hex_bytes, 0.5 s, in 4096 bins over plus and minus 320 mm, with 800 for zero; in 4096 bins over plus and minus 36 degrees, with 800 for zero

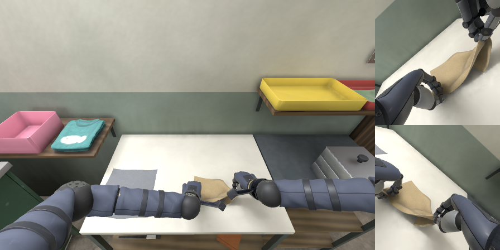R 200 644 349, -5 100 3, -10 -4 99, 0, tips 16 48 122, 18 59 126, 3 46 121, -10 43 56, -22 42 51. L 39 706 348, 5 100 7, -10 7 -99, 6, tips 15 -37 125, 24 -58 126, 6 -58 125, -10 -41 66, -21 -39 60. Base. Head 0 40. Camera 722, 0 64 77, 100 0 0

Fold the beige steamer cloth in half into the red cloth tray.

800800800800800800FFF800800800800800800800800800800800800800800800800800800800800800FFF8027D87FF8018367FC800837801800800800800800800800800800800800
